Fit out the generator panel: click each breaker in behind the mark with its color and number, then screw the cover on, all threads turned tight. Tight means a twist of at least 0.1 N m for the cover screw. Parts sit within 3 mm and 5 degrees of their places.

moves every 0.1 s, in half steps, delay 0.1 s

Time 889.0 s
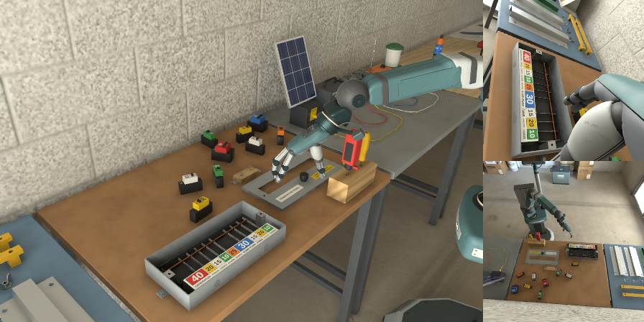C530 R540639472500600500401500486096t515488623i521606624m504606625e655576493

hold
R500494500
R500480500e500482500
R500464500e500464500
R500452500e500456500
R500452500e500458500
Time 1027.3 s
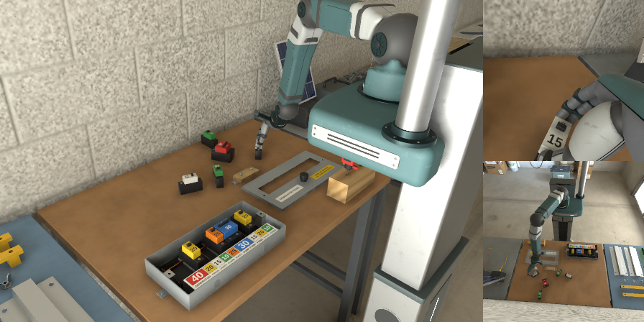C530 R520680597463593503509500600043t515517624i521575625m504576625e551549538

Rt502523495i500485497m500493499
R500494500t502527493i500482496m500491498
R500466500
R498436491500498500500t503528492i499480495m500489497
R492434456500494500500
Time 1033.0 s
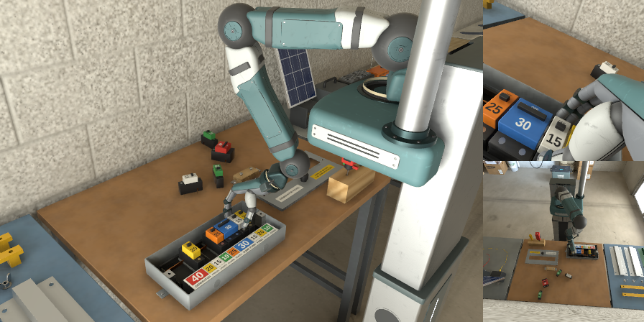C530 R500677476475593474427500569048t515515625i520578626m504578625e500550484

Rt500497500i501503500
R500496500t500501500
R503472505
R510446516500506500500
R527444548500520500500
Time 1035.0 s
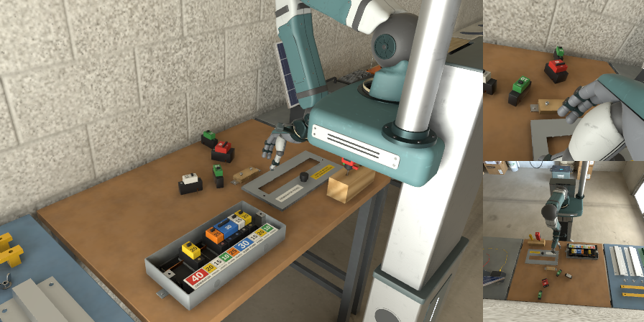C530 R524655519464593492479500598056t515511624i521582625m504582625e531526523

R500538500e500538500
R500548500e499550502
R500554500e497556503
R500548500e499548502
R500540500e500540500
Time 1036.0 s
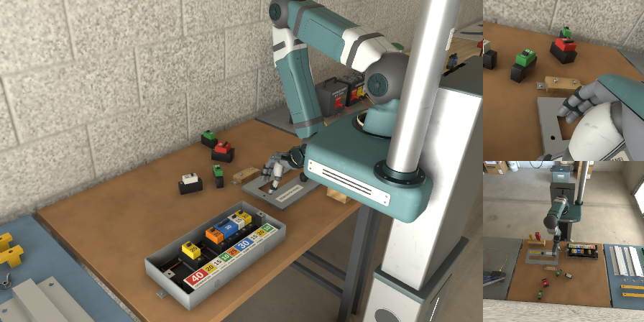C530 R524677519464593492479500598056t515511624i521582625m504582625e530548523

hold
hold
hold
hold
R478494539510484488500t500499500i500501500m500501500
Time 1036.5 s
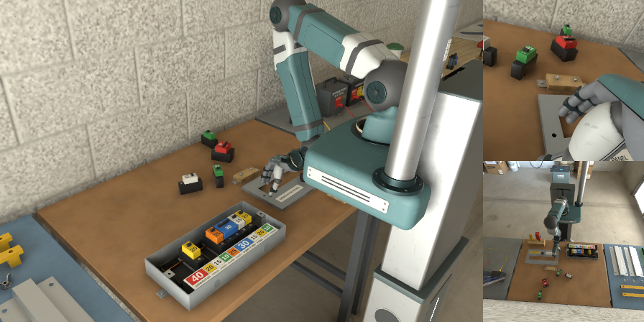C530 R524678519464593492479500598056t515511624i521582625m504582625e530550523

R454486578521468477500
R437482604528458471500
R432480615531454466500
R428478620532450464500
R428478620532450464500
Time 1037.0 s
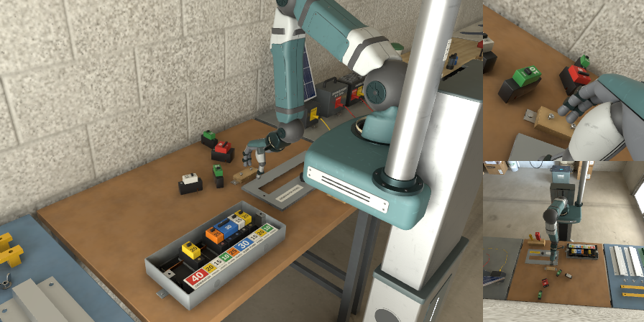C530 R510675543488599506446489584058t515510624i521583625m504583625e534539520

R428480620534450464500
R431480619534450464500
R431482617534450464500
R434486614534452464500
R449502587525464472500
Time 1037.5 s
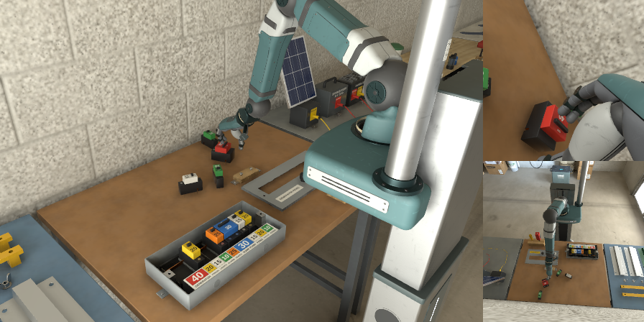C530 R492669577512592536412494546058t515510624i521583625m504583625e534539520

R466516557518476482500
R484516526511488493500
hold
hold
R501500498500500500500
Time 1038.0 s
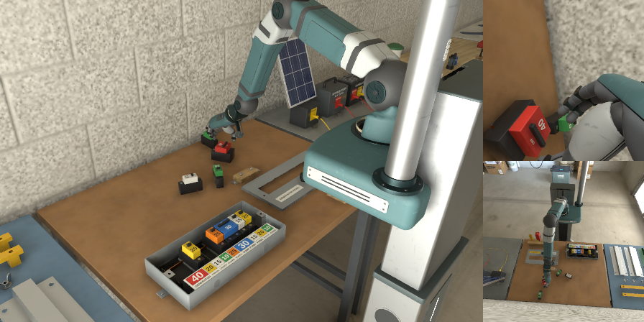C530 R486671588516586548405500532058t515510624i521583625m504583625e532547523

hold
R500504500
R496522499
R494540500
R496544501
R498536499t500506500i500495500m500495500
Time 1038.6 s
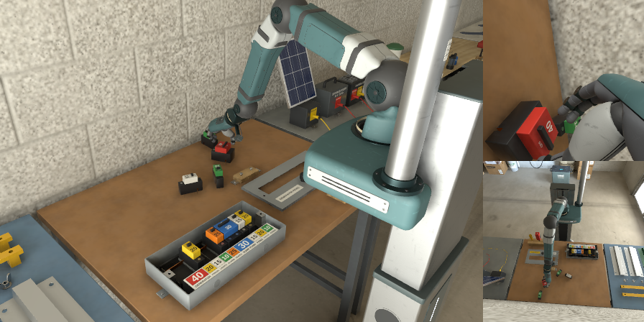C530 R485676588516586548405500532058t515510624i521583625m504583625e531551523

R500520500
Ri500495500m500495500
Rt500504500i500495500m500495500
R500502500498502499500t500499500i500498500m500499500
Rt500507500i500495500m500498500
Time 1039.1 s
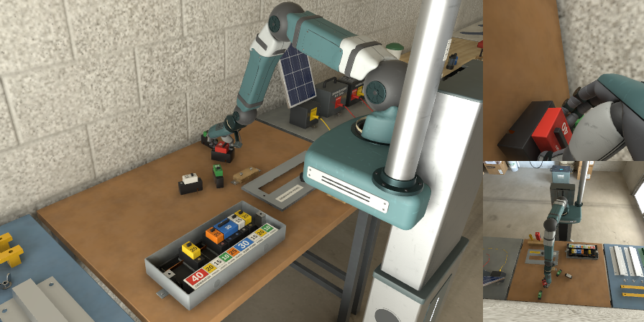C530 R485681588516586548405500532046t515516624i521578625m504577625e530555524

R501502498500500500500t501518497i500488498m500495499
Rt502528493i500482496m500491498
R500494500t502527493i500483496
R499462502t502528492i500481495m500489497
R500422500
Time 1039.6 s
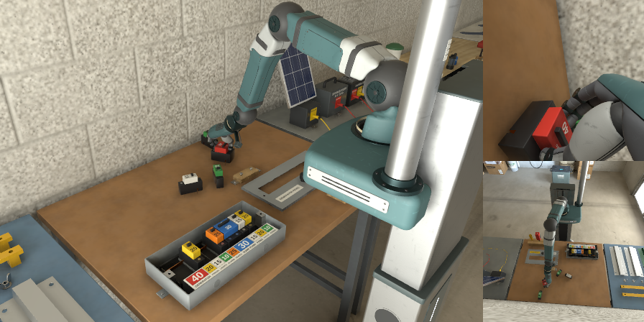C530 R485680587516586548405500532039t515520624i521574625m504575625e530555524

R502398486500498500500
R503400463500496500500i499482496
R504430424500492500500
R507464387500488500500
R509488367498484499500
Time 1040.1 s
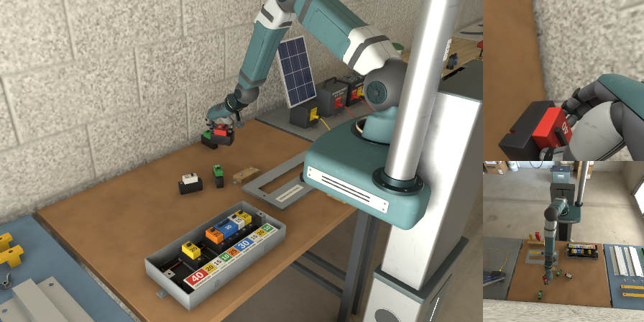C530 R485660582515586548405500530039t515520624i521574625m504575625e533534516

R508496362498482499500
R507500360500480500500
R507500360500478500500
R507502360498476499500
R507508364498476499500
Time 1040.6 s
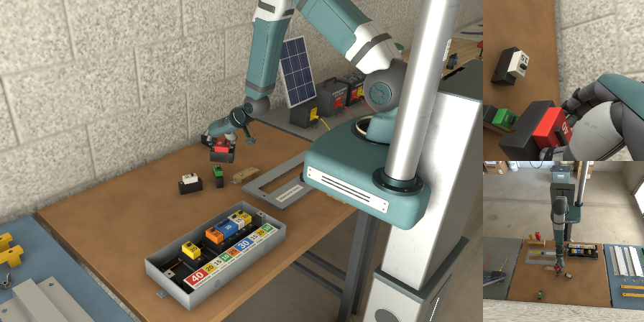C530 R487657546507586550401500514039t515520624i521574625m504575625e529524503

R505536385498478499500
R503566413500482500500
R500590452500490500500
R499596481498496499500
R500572494
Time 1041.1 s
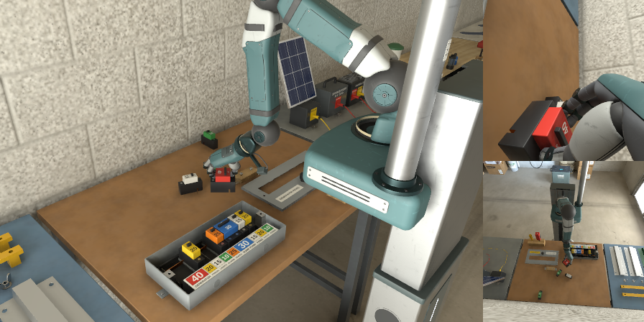C530 R489670517497586551400500495039t515520624i521574625m504575625e516534497

R501542496
R501516498
hold
R500500500
hold
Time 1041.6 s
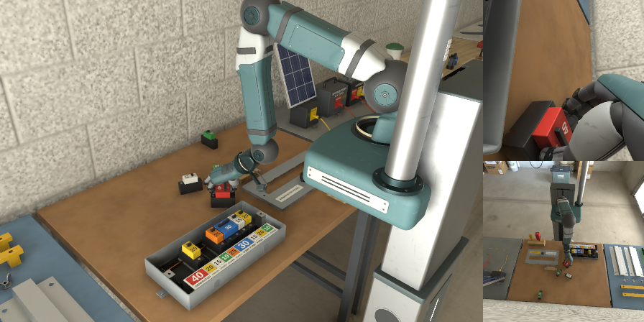C530 R489681516497587550400500494039t515520624i521574625m504575625e512545499

R500502500t501521495i500486497m500492498
Rt500507499i500495500m500497500
Rt500499500i500501500m500501500
Rt500497500i500503500m500503500
Rt500496500i500506500m500505500
Rt500491500i500511500m500509500
Ri501512500m500506500
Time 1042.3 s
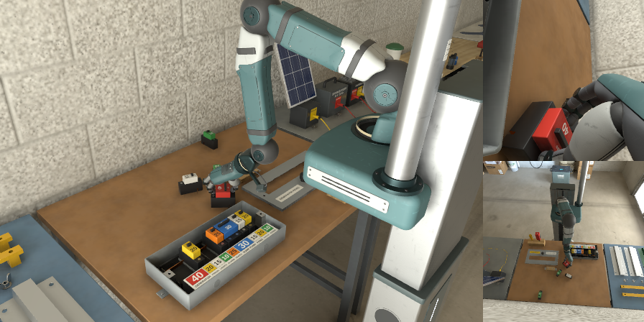C530 R489681516497587550400500494047t515515624i520577625m504579625e512545499

Rt500496500i501511500
Ri501503500
Ri500497500
R502494501i500495500
R499464502
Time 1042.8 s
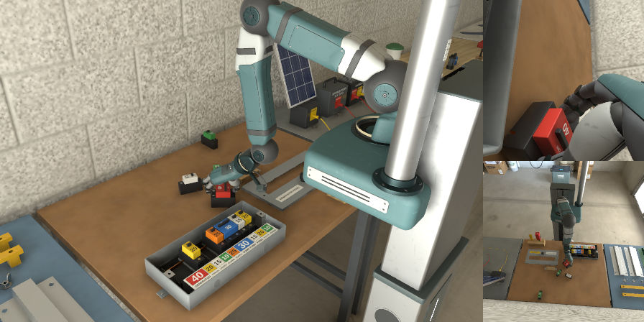C530 R489681516497587550400500494060t515510624i521586625m504583625e512545499

R498438512500504500500
R491446552493516502500
R483468593489530503500
R477486625484536504500
R475496639484538504500
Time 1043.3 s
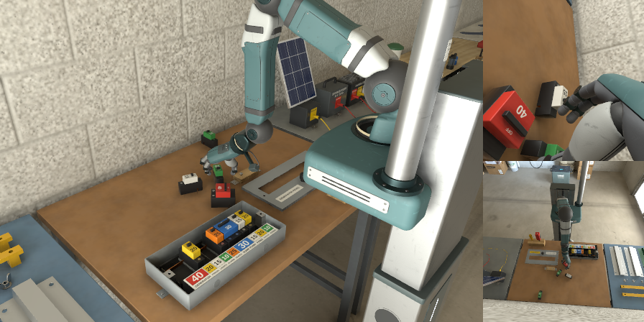C530 R487670527502589546400499506059t515510624i521584625m504583625e519534501

R476500643484538506500
R476500643485538508500
R478500644485536508500
R477500646485534508500
R476502643485534508500
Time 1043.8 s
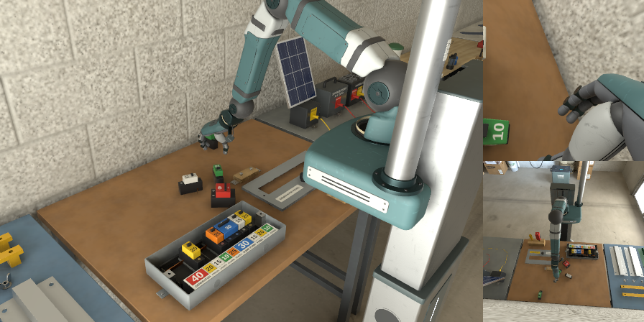C530 R479670567511595528410498544059t515510624i521584625m504583625e527539514

R476502643485532508500
R478502644487530509500
R479504640489530509500
R481504620491524508500
R486504590494518507500
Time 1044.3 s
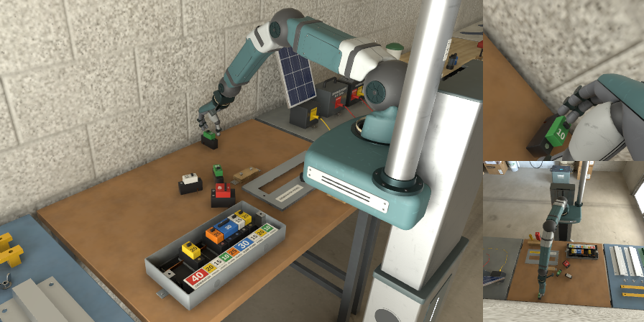C530 R473671605510599511427500568059t515510624i521584625m504583625e531559526

R492502548497510503500
R497502516
R499500502
hold
R498504499
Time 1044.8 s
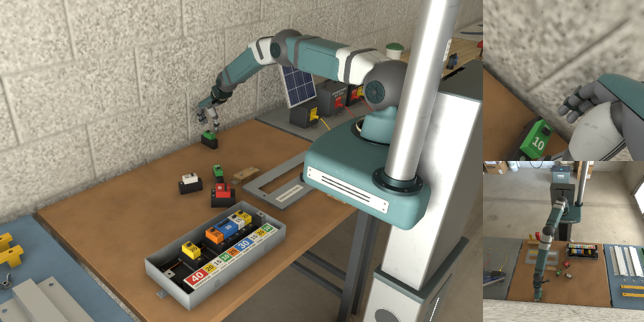C530 R472671613509599508431500572059t515510624i521584625m504583625e533573529

R496522499
R494540500
R496546499
R498538499t500505500i500495500m500495500
R500522500
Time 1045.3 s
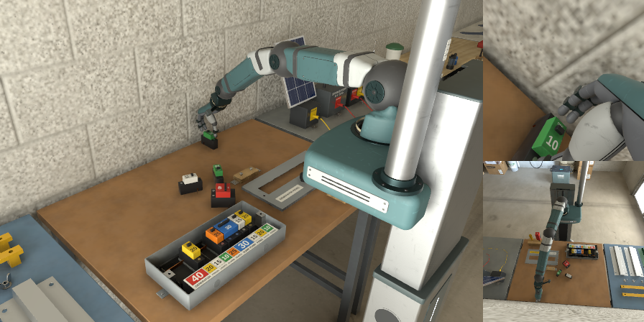C530 R471679613509599508431500572058t515510624i521583625m504583625e532581528

Ri500495500m500495500
Rt500504500i500495500m500495500
Rt500504500i500495500m500496500
Rt500504500i500497500m500497500
Ri500498500m500499500
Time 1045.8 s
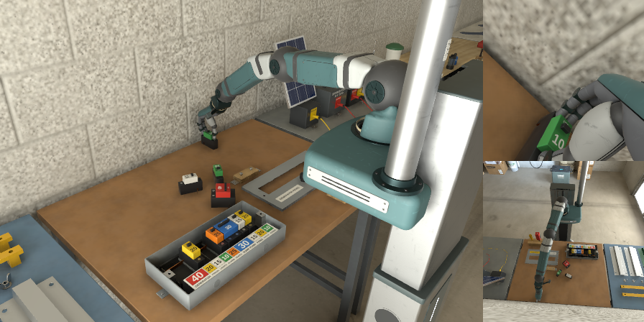C530 R471681613509599508431500572044t515516624i521576625m504576625e533584528

Rt501513498i499492499m500496499
Rt502523495i499485497m500492498
Rt502524494i499485497
R499496496500500500500i500485496m500492498
R500474479500498500500t502525494i500483496
R501452454500496500500t502525493m501491497
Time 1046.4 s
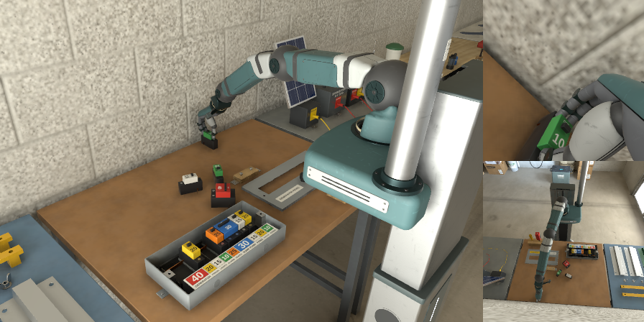C530 R471681613509599508431500572039t515520624i521574625m504574625e533583528

R503444415500492500500
R505448380500490500500
R504452368498488499500
R503454365498486499500
R503456365498484499500
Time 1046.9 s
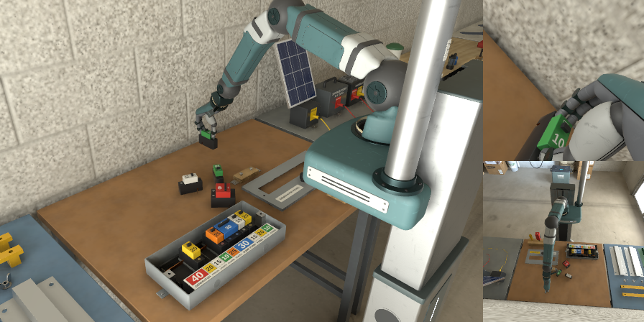C530 R472668589507599510426499567039t515520624i521574625m504574625e529550522

R504456363498484499500
R503456365498484499500
R503454365498482499500
R502454363499480498500
R502454363499478498500
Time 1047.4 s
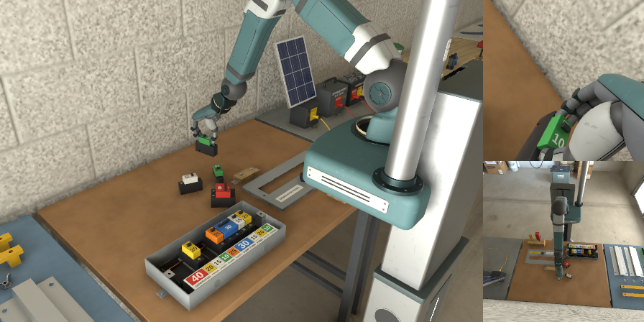C530 R473654550506599511415499553039t515520624i521574625m504574625e529526506

R501456365498478499500
R502456363498476499500
R502456363498474499500
R499462364498474499500
R499502372498474499500
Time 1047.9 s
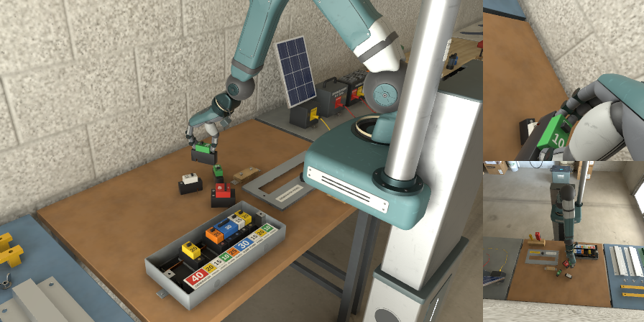C530 R475643518504599512407499535039t515520624i521574625m504574625e532510487

R500550389499476498500
R497602432499486498500
R496636472498494499500
R497642491
R497626495
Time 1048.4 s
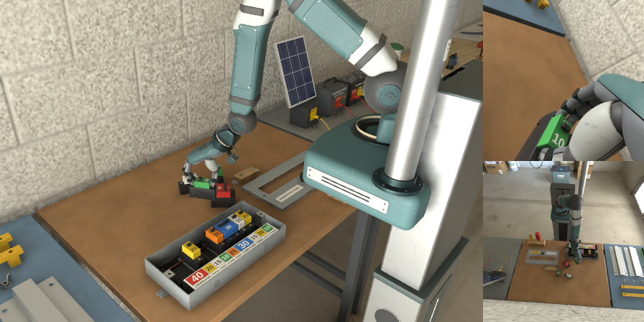C530 R475660496503599512402500520039t515520624i521574625m504574625e519521482

R499588498
R500548500
R500520500
hold
hold
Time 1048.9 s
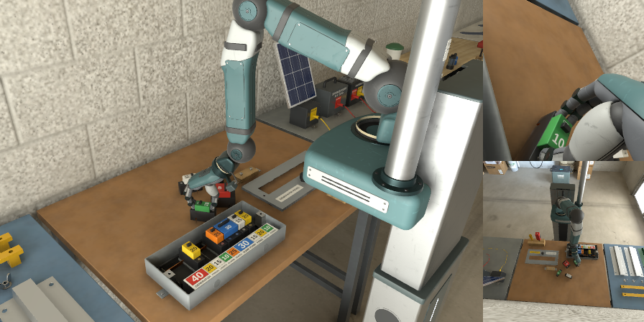C530 R475681495502599512402500520039t515520624i521574625m504574625e508540485

hold
Rt500513497i500491498m500496499
Rt500501500i500499500m500499500
Rt500498500i500502500m500502500
Rt500497500i500504500m500504500
Rt500492500i500510500m500510500
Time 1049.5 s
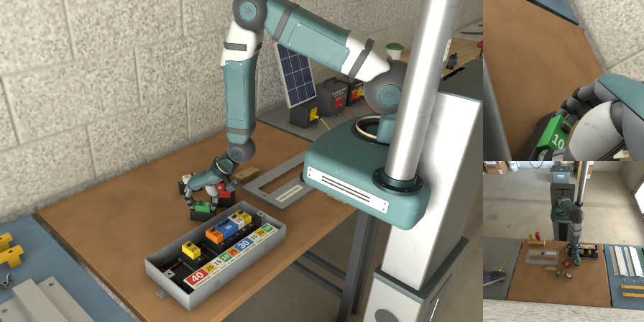C530 R475681495502599512402500520044t515517624i522575625m504576625e508540485

Rt500492500m500508500
Rt500495500i500505500m500504500
hold
R500482500
R500450500
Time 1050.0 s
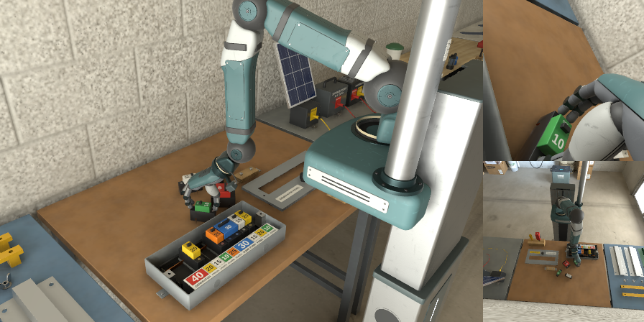C530 R475680495502599512402500520059t515510624i522584625m504583625e508540485

R502426501
R502418501
R500438500
R500470500
hold
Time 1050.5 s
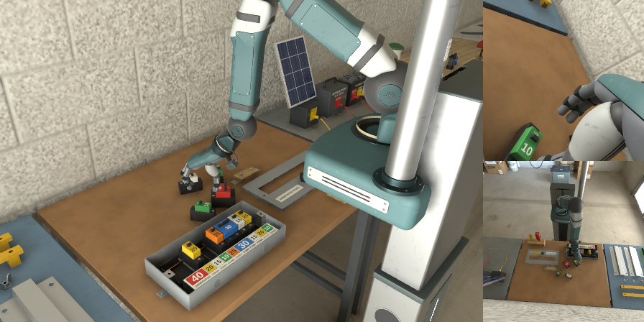C530 R475663495502599512402500520059t515510624i522584625m504583625e516524482

hold
B499500500
B491500503
B477500508
B462500513
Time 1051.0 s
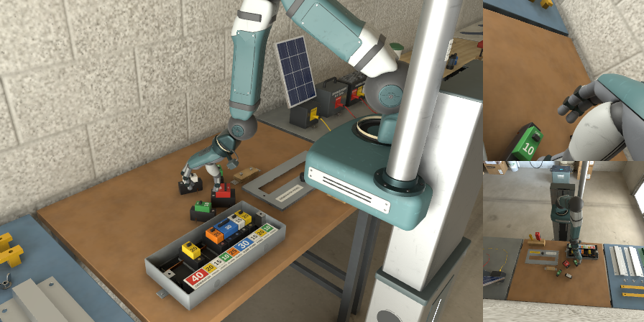C530 R476664494503599511402500519059t515510624i522584625m504583625e517524481

B451499517
R502498499 B446499520
B446499519
B451499516
B461499513
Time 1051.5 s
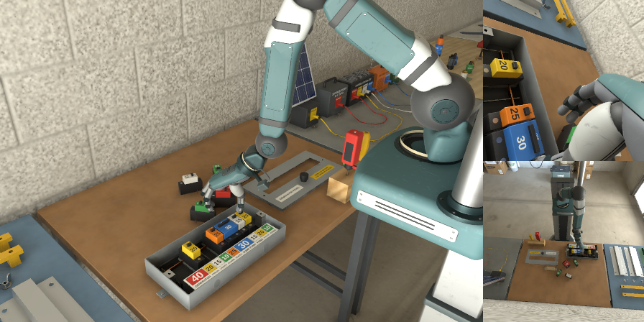C530 R494663468502599512401500513059t515510624i522584625m504583625e534524460

B476500508
hold
hold
hold
hold
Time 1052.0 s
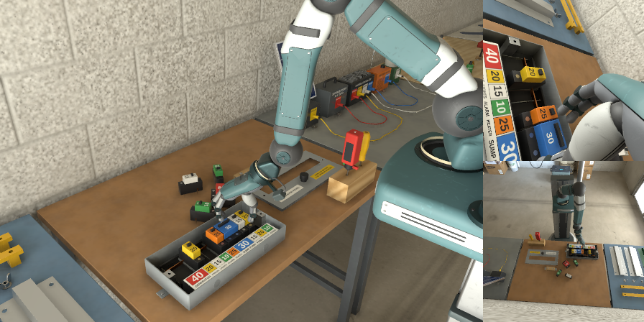C530 R499663460501599512401500511059t515510624i522584625m504583625e542524450

hold
hold
hold
hold
hold
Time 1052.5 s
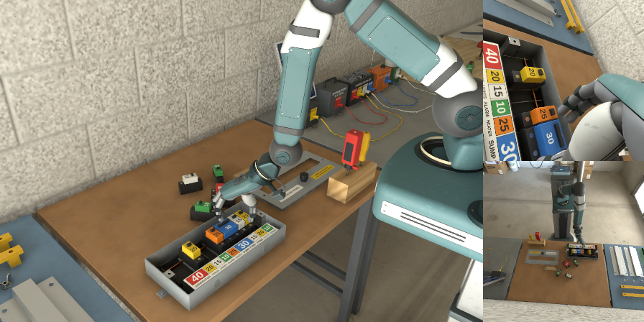C530 R499663460501599512401500511059t515510624i522584625m504583625e542524450

R471504533496504484500t500501500i499498500m500499500
R440508568491510468500
R420510591488512457500i500499500
R414510599485510454500t500501500
R419510595486508456500
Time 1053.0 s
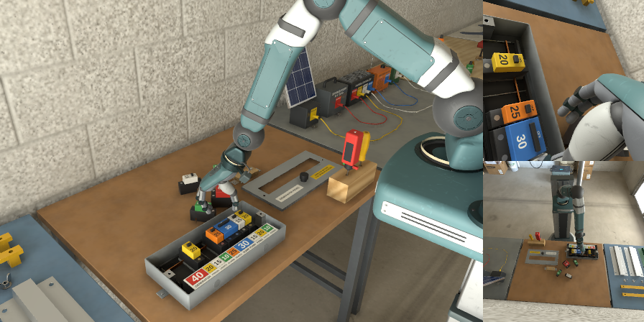C530 R487665474526596504405525516057t515511624i521582625m504582625e541527456

R428510587486508462500
R435508579487506467500
R445506565488504471500
R454504555490504478500
R471502533495502488500
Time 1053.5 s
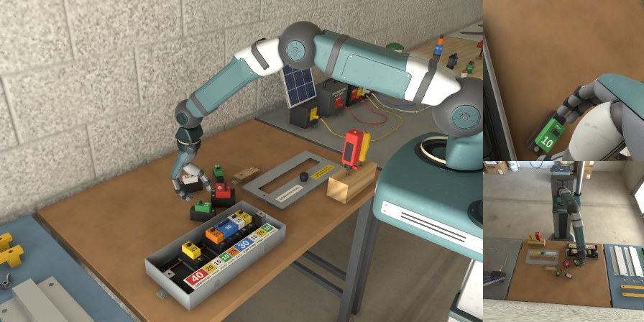C530 R472667493555583491418555516056t515511624i521582625m504582625e533555467

hold
R498496501500500500500
hold
hold
R498530499
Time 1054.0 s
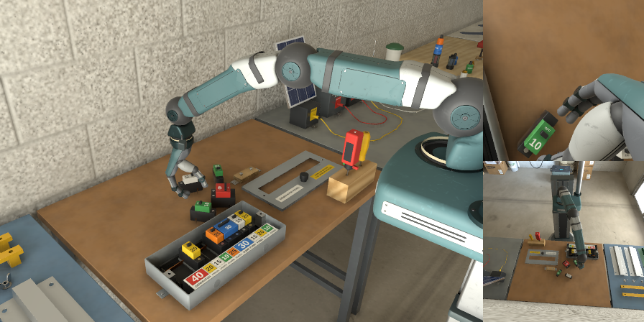C530 R469667497559580488422561515056t515511624i521582625m504582625e532567469

R501560498
R501568498
R500554500t500505500i500495500m500495500
R500530500
Rt500505500i500495500m500495500
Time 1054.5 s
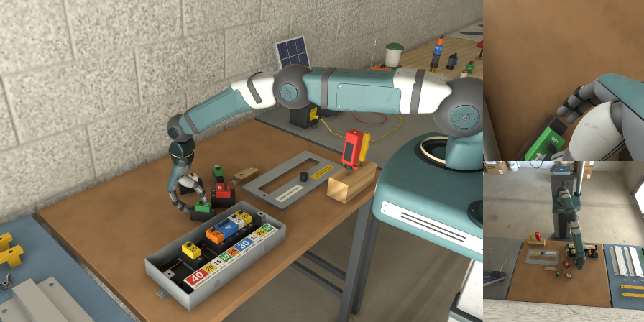C530 R469681497559580488422561515051t515513624i521580625m504580625e531578469

Rt500504500i500495500m500495500
Rt500504500i500495500m500495500
Rt500499500i500495500m500495500
Rt500502500i500499500m499500500
Rt500507499i500497499m500500499
R500500500500502500500t500508499i500498499
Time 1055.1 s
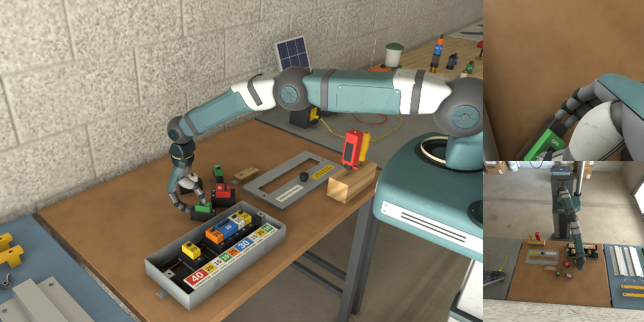C530 R469681497559580488422560516044t515515624i521574626m504574625e532580469

R501500504500516500500t500508499i500496499m500498499
R503500511500534500500m500497500
R506500514500550500500
R508500515500556500500
R507500512500548500500
